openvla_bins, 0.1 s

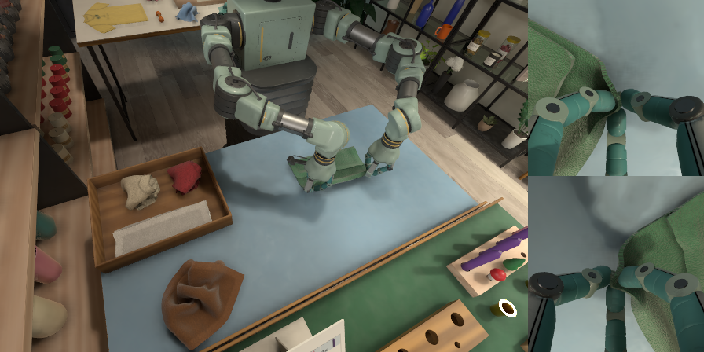R 164 38 857, -5 60 80, 65 -58 48, 5, tips 0 -12 144, 9 5 143, -9 5 143. L 382 -14 912, -6 60 80, 98 19 -7, 6, tips 0 13 145, 8 -4 143, -9 -5 144. Base. Camera 742, 6 -59 -81

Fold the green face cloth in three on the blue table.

127 123 126 125 128 127 0 128 128 128 128 128 128 128 128 128 127 123 126 125 128 128 0 128 128 128 128 128 128 128 128 128 128 128 128
